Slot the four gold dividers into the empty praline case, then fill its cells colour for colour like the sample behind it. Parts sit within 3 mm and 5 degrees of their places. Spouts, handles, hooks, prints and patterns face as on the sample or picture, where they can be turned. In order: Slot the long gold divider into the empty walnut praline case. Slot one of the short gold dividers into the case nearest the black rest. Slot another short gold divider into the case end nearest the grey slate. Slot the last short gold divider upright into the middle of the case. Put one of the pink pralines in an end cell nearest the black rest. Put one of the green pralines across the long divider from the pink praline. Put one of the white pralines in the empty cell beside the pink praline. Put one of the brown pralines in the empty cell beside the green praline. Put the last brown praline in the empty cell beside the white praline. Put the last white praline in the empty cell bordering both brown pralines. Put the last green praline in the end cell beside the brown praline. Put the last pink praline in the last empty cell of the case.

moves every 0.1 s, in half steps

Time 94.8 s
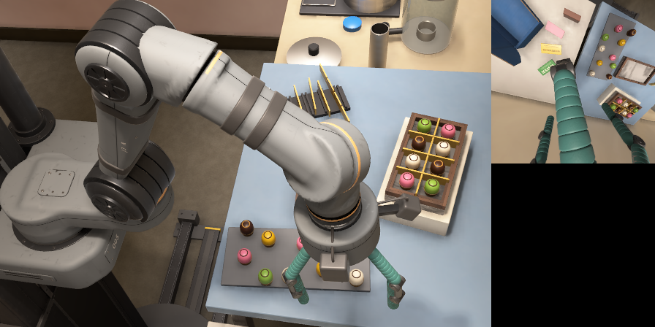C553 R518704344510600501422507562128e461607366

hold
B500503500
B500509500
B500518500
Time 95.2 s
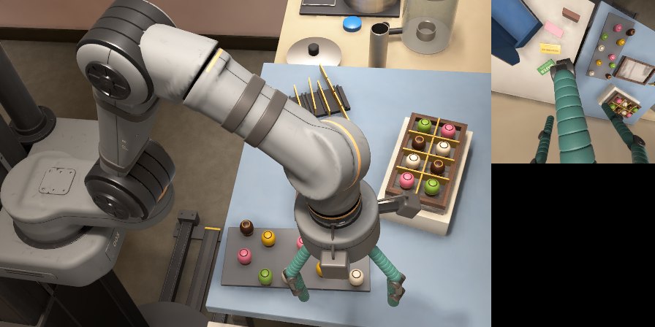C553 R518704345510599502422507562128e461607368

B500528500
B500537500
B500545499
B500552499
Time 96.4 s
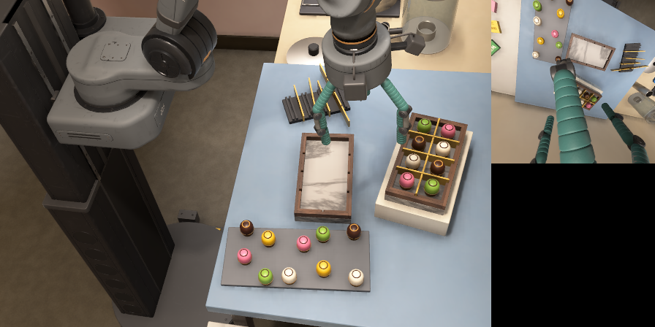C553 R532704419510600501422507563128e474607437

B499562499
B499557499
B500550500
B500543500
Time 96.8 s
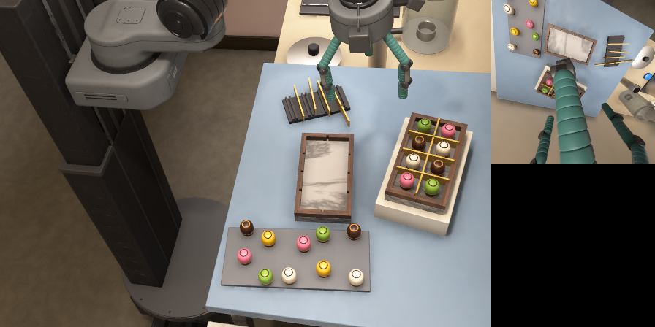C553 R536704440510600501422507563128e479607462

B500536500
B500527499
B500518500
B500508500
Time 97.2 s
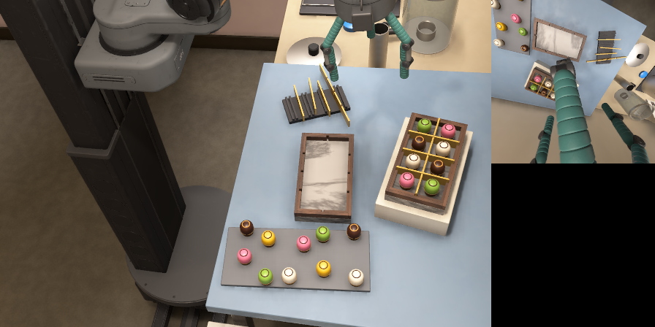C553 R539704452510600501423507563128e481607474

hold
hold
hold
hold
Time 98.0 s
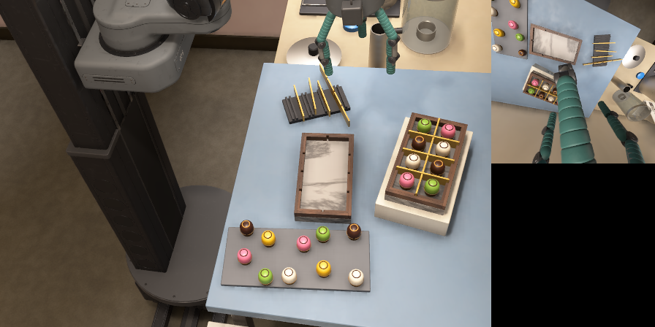C553 R533702456508600501424506564110e478606477

R442484560500504506460
R436482566500506508460
R434482566500506508460
R436484564500506508460
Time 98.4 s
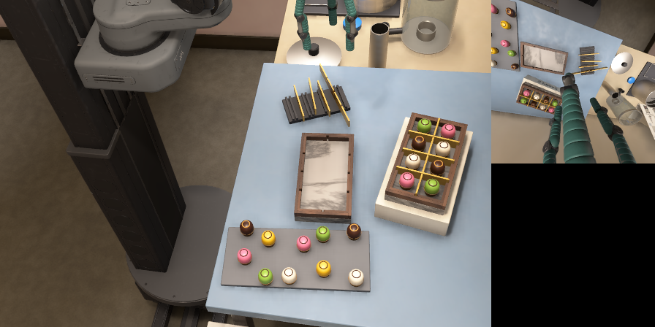C553 R520699470504600500426503567073e466604487

R444488554500504508460
R457490543500504508460
R471492529502502506460
R483496517502502504467
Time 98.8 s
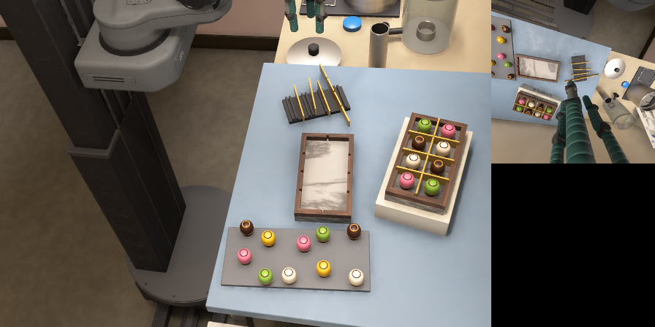C553 R511696478501600500428501569037e457604493

R492498508
hold
hold
hold
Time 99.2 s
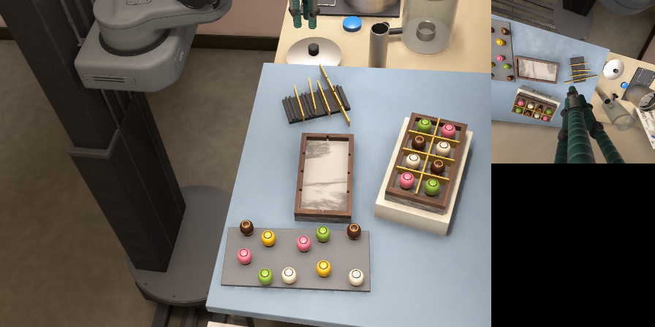C553 R511696479500600500428500569018e456604494

hold
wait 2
R500504500
R500512500e498512498
R500524500e498526498
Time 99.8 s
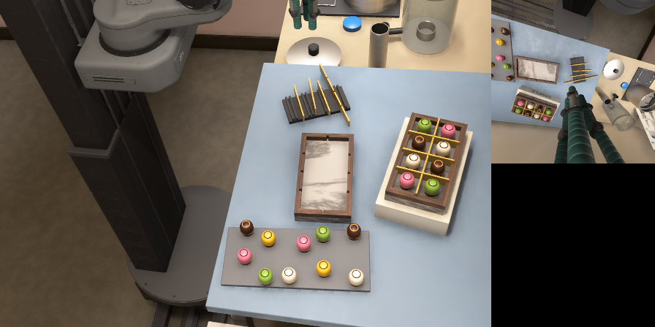C553 R511697479500600500428500569018e456605494

R500536500e498538500
R500546500e500542500
R500554500e504542500
R500548500e502542500
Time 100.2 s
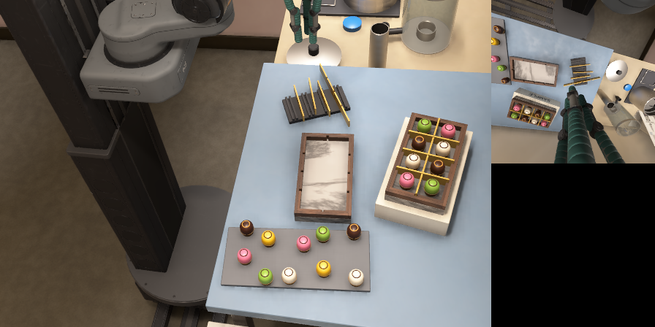C553 R511707479500600500428500569018e457613494

R500544500e500542500
R500540500e498542500
R500540500e500542500
R502540500e500542500
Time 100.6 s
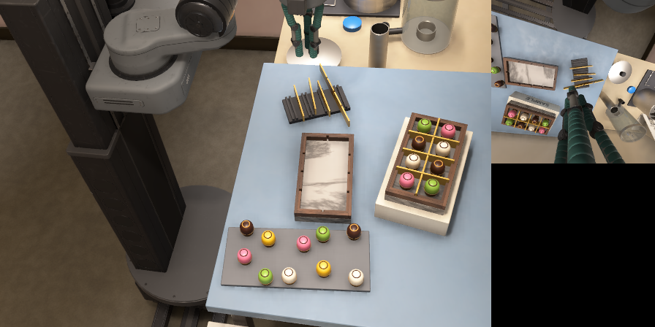C553 R511716479500600500428500569018e457622494

R500542500e500542500
R500542500e498542500
R500542500e500542500
R500540500e500542502
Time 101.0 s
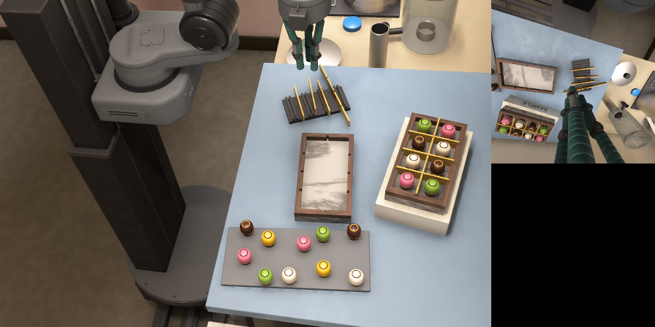C553 R511725479500600500428500569018e457631493

R500542500e500542502
R500542500e498542500
R500540500e498542500
R500534500e496542500
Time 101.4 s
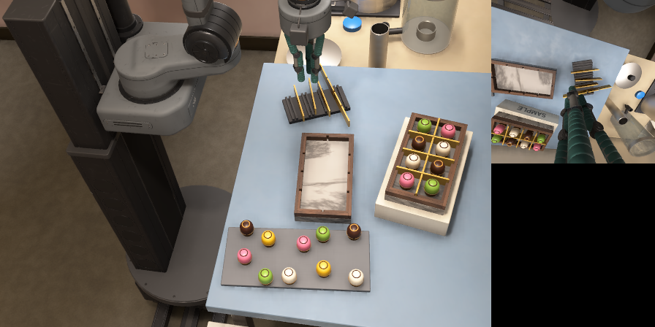C553 R511734479500600500428500569018e457641494

R500524500e496538500
R500512500
hold
hold
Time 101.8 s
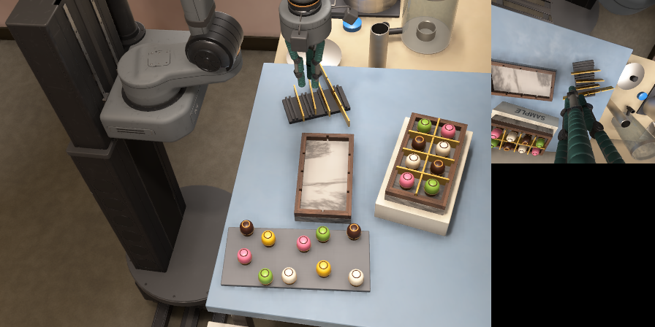C553 R511738479500600500428500569018e456645494

hold
hold
R506506508
R513514516
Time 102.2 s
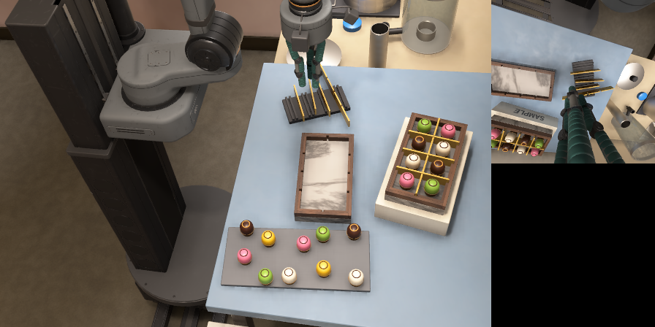C553 R511738479500600500428500569018e457645494

R527528531
R539542543
R546550554500502500500
R548550556
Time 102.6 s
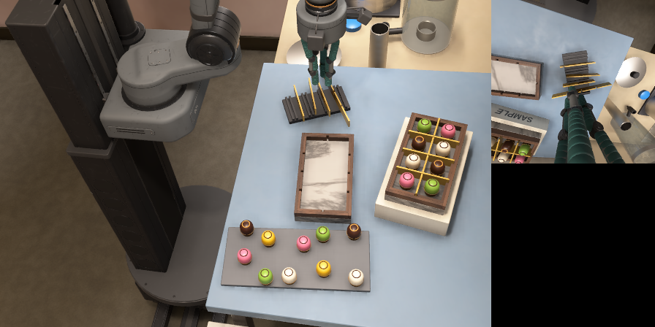C553 R520748489499600500428499570018e467645496

R544544550
R535538539
R521528523
R510520510
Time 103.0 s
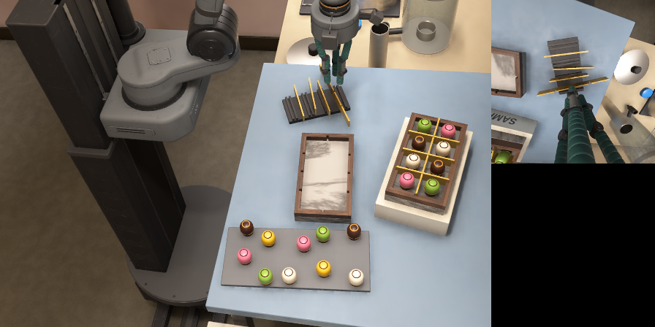C553 R526755496499600500428499570018e478647499

R502514502
R500508500
R500504500
hold
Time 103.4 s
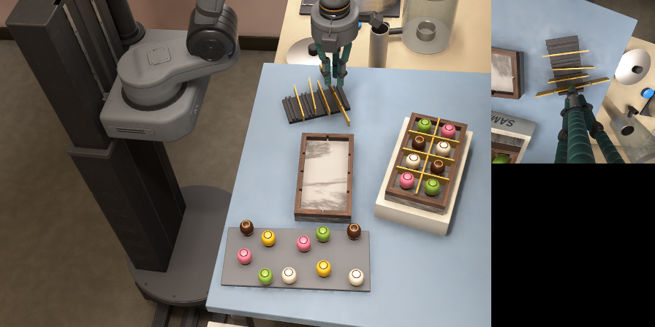C553 R526757497500600500428500570018e479647499

hold
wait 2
R502510500
R502520500
R500530502500502500500
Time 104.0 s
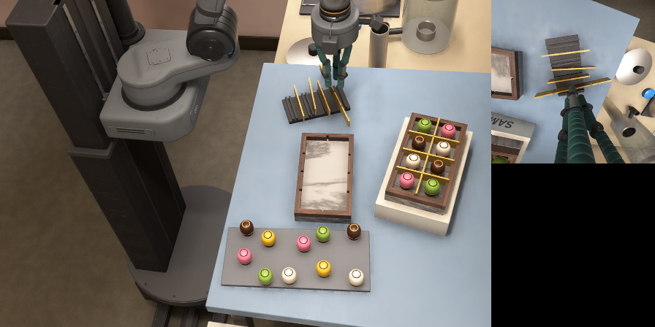C553 R526759496500600500428500570018e480648499

R500534502
R500532500
R500528500
R500522500
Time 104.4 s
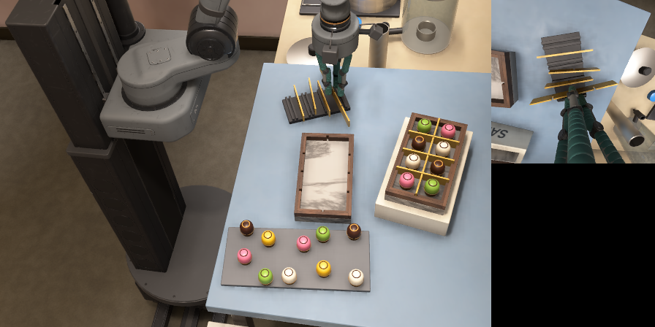C553 R526765497500600500429500570018e485649499

R500516500
R500508500
hold
R500500500
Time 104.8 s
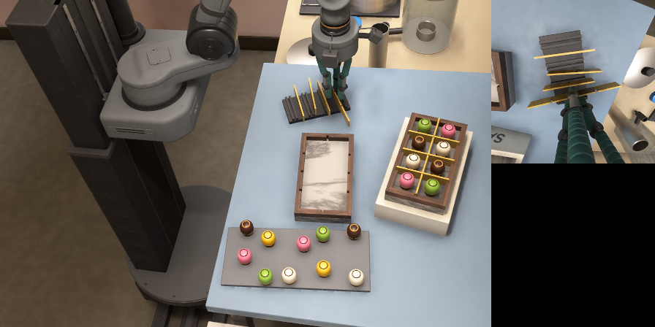C553 R526768497500600500429500571018e487650499

R500500500500500500482
hold
hold
hold
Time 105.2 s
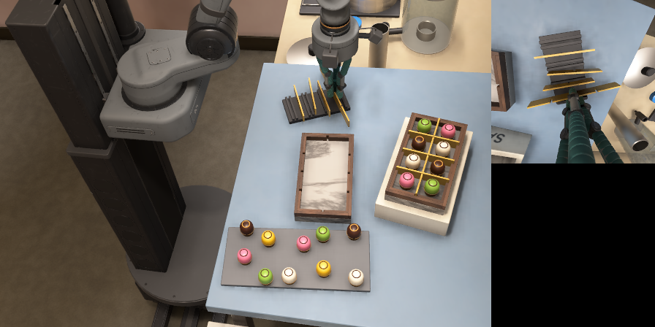C553 R526768497500600500429500571009e487650499

hold
hold
hold
hold
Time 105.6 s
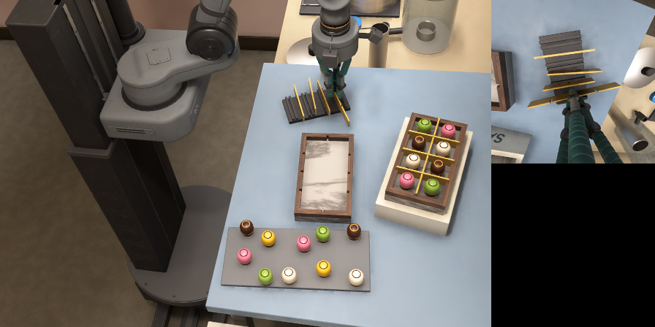C553 R526768497500600500429500571008e487650499

hold
hold
R500488500
R500472500
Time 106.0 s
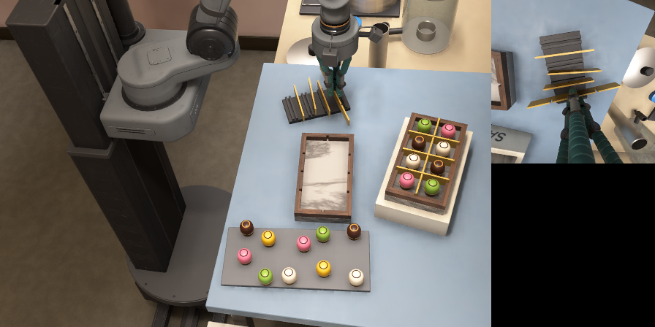C553 R526766497500600500429500571008e486650499

R500450496
R498436488500502500500
R493446466500506500500
R490466440500512500500
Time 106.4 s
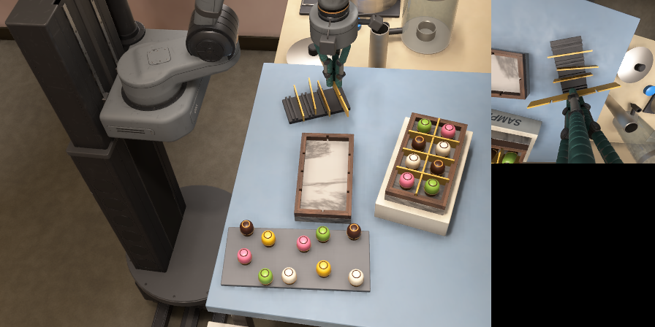C553 R526755492501600500431501573008e477647498

R487484414500516502500
R485496399500518502500
R484500395500520500500
R482500395500520500500
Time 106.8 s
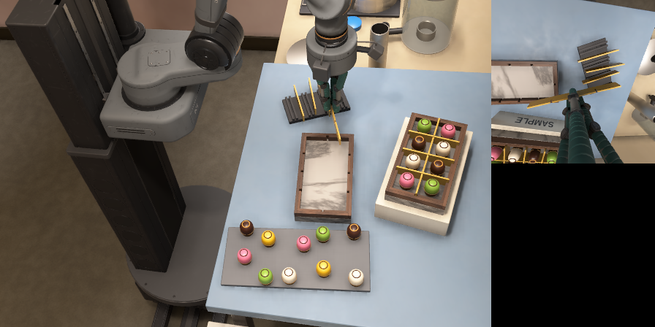C553 R522754470500600501442500581008e476647488

R482500395498520500500
R484500395498520500500
R483500399498520500500
R483502403498518500500
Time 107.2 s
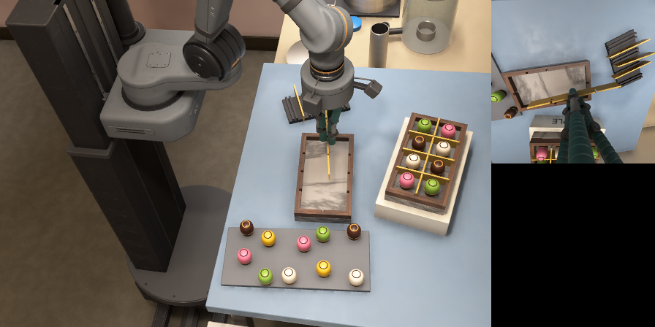C553 R518754448500600501455500589008e476647477

R487506420498514500500
R490512440498510500500
R495518468498506500500
R500520488
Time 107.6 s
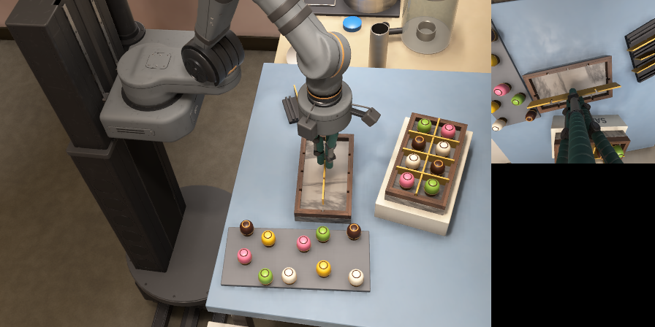C553 R517757437500600500461500592007e478649469

R500518500
R500514502
R500508500
R500504500
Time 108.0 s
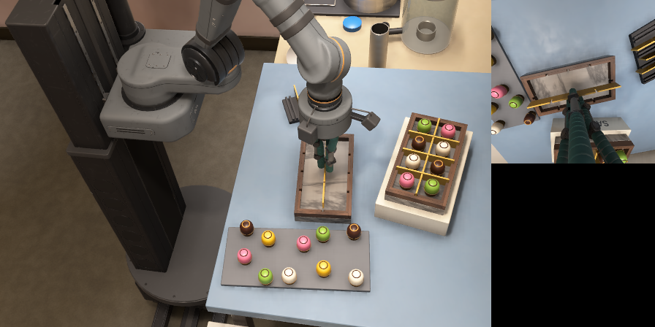C553 R517759437500600500461500592007e480649468

R500502500
hold
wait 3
R500506500
R500512500500502500500
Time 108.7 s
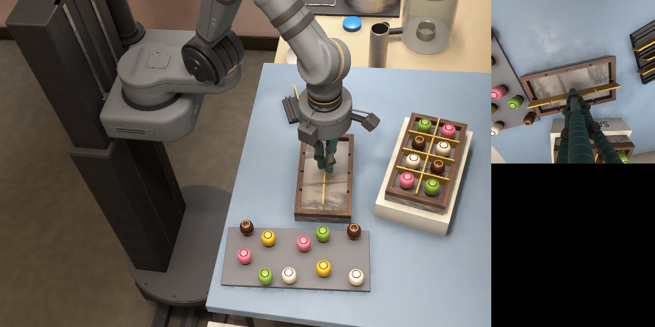C553 R517760437500600500461500592007e480649468

R500516500
R500516502
R500514502
R502516500
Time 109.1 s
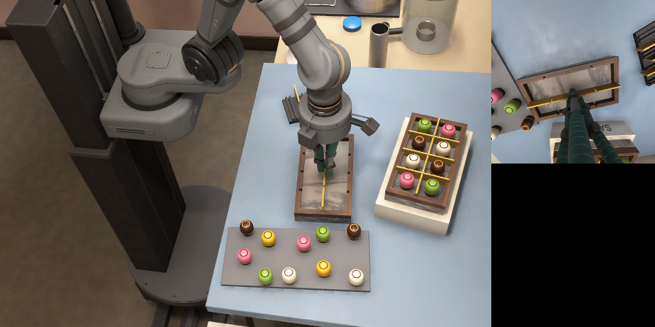C553 R517763438500600500461500592007e482650467

R500516498
R500514498
hold
hold
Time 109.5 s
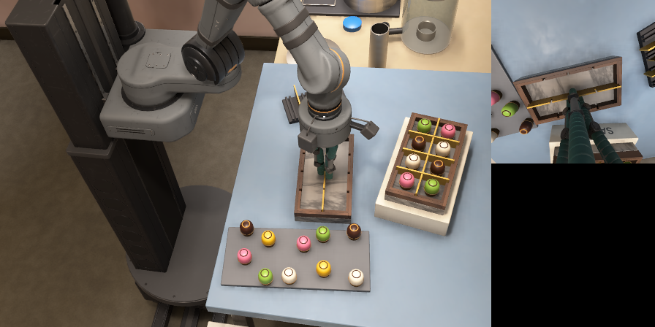C553 R517766437500600500461500592007e483651465

R500502500500500500510
R500502500500500500508
hold
R500504500
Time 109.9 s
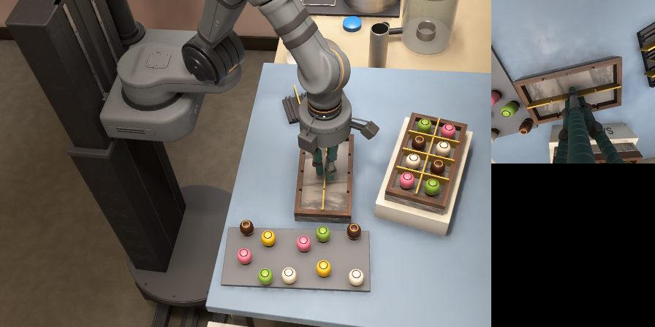C553 R517766437500600500461500592016e483651465

hold
hold
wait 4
R500500498
hold
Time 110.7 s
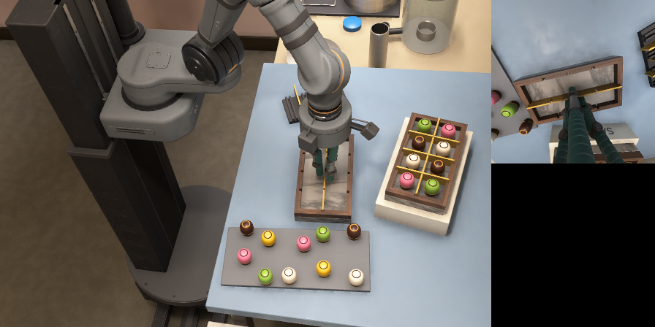C553 R517766437500600500461500592015e483651465

hold
hold
R500488500
R500474502
R498458508
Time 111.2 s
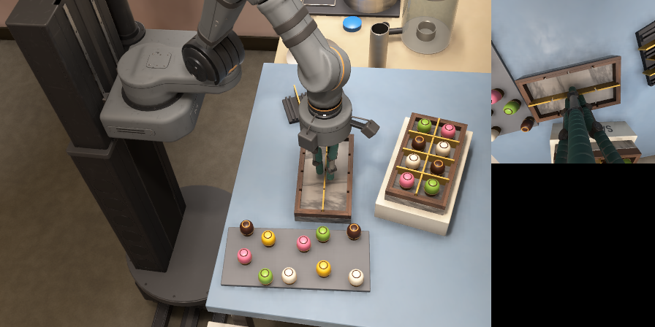C553 R517764437500600500462500592015e482650466

R495452518500498500503
R491464542500492502500
R486482566500486502500
R481496585502484500500
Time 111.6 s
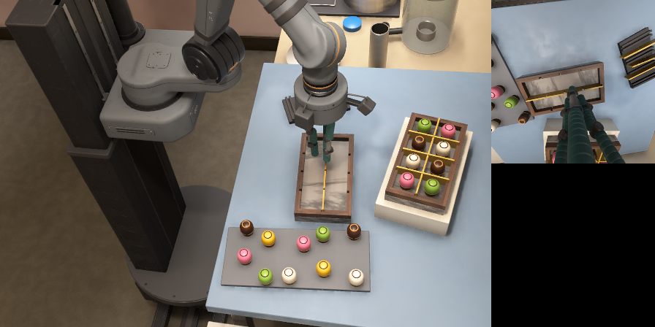C553 R515756443500600499458501591018e476647475

R479500595502484500500
R477500599500482502500
R479500599500482502500
R479500597502482500500
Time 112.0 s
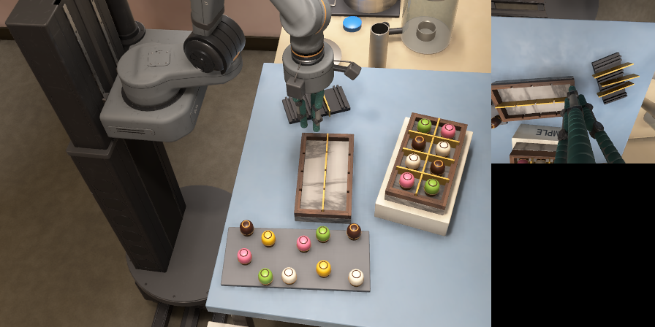C553 R510756466500600499445501584018e468645489

R479500591502484500500e463498539
R481502575502486502500e471500529
R486504558502490502500e483500523
R493510536502494502500e497500516
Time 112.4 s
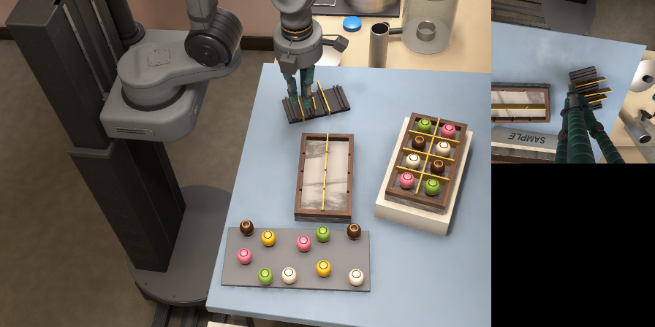C553 R506756483500600499437501577018e461645496

R497514516e508500508
R500510504e508500502
Re504498500
hold
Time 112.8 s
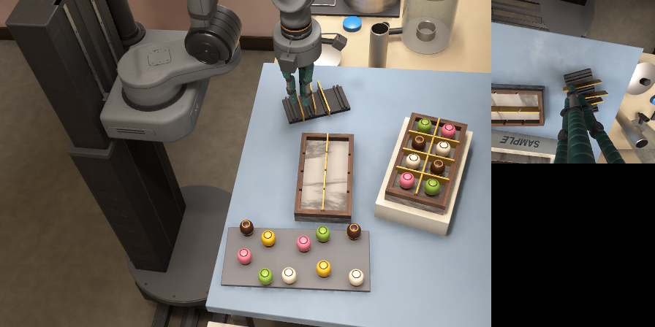C553 R506758485500600500436500577018e463645498

hold
hold
R502508500
R502518502
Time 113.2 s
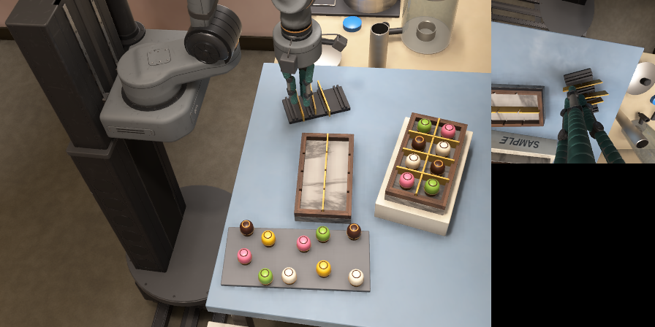C553 R506759485500600500436500577018e463645497

R502526502e524502505
R502530500e528502505
R500528500e528504505
R500524500e524504507
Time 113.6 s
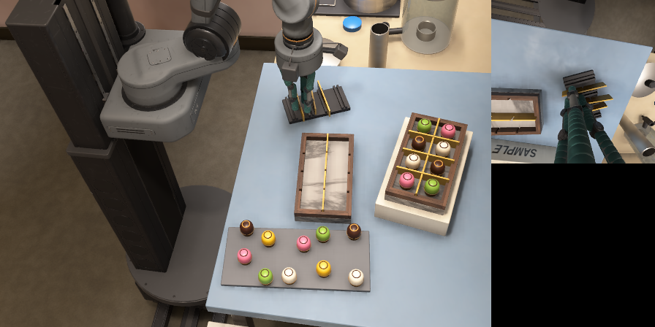C553 R506765485499600500436499577018e469646498

R500520500e520504507
R500516500
hold
hold
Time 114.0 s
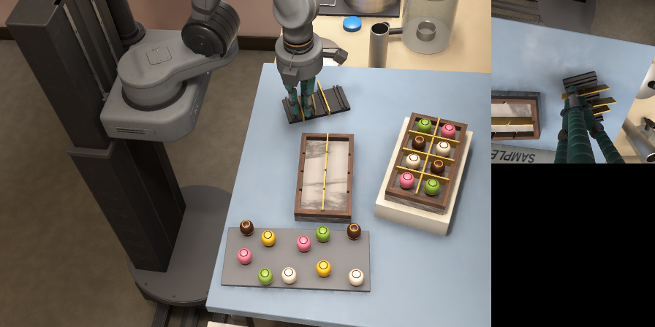C553 R506768485500600500436500577018e473647498

hold
R500500500500500500482
hold
R500500500
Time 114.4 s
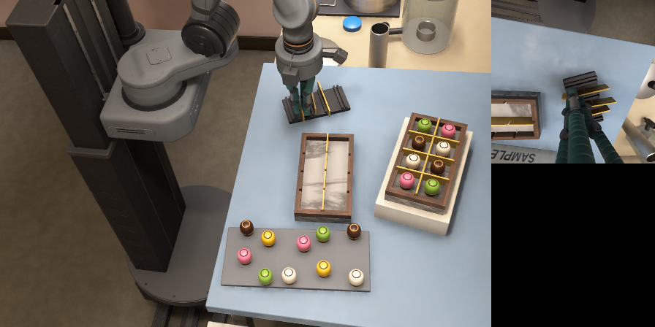C553 R506768485500600500436500577009e473647498

hold
hold
hold
hold
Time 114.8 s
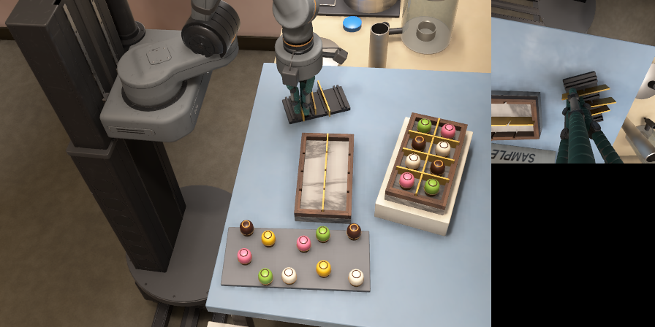C553 R506768486500600500436500577008e473647498

hold
hold
hold
R500486500
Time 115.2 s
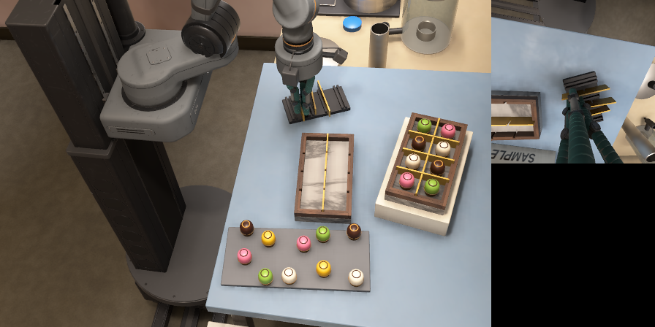C553 R506767486499600500436500577008e473647498

R500470500e473496521
R500448498500496500500e459494531
R502434494500492500500e457494531
R509444480500482500500e475496515
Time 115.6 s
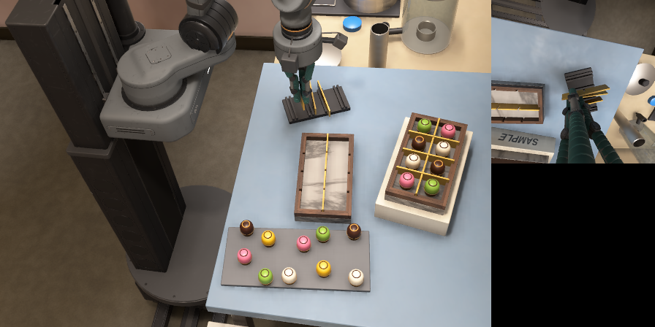C553 R507757485500600500434500575008e465646504

R515466468500470502500
R519486463500464502500
R519496463500462500500
R517500465500462500500
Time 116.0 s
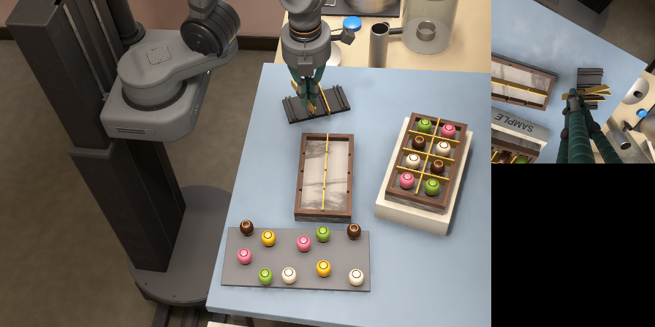C553 R510753477499600501416499554008e467646500

R517500465498464500500
R517500463498464498500
R519500463500464498500
R517500463500464500500
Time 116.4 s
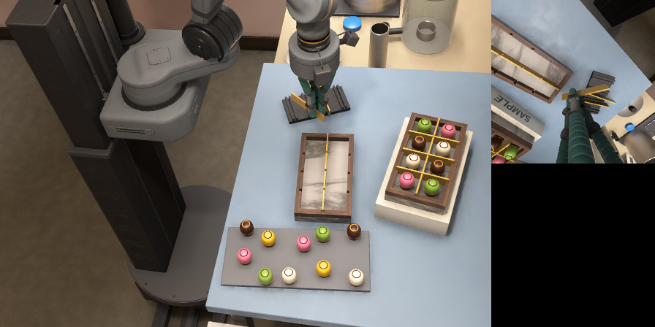C553 R514753469500600500404500529008e471646495

R517500463500462500500
R519500465500462498500
R519500465500464498500
R517500463500464500500
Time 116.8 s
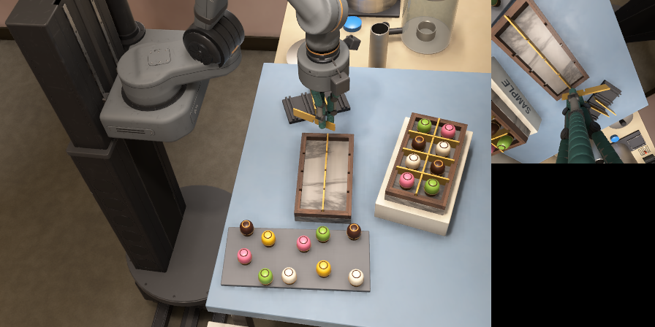C553 R518753461500600500400500501008e475647488

R517500463500464500500
R517500465500464500500
R517500465498464500500
R517504465498464498500
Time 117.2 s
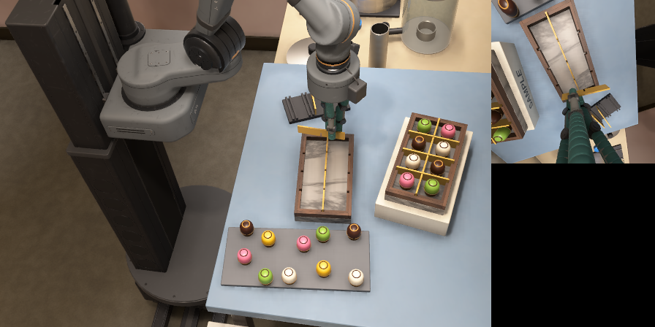C553 R522753453499600500403499474008e479648482

R515512468500468498500
R511518480500480500500
R504522490500492500500
R502518498
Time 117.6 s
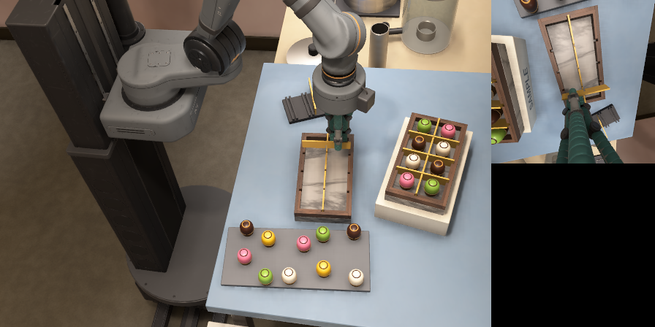C553 R524757449500600500408500462008e483650477

R500514500
R498508502
R500506502
hold
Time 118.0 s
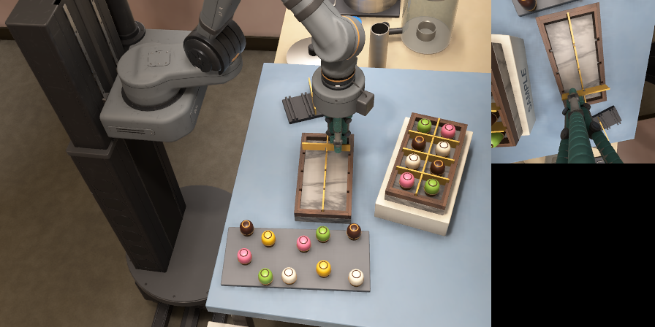C553 R524759450500600500408500462008e484650476

hold
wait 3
R500506498500498502500
R500512498
R500516500
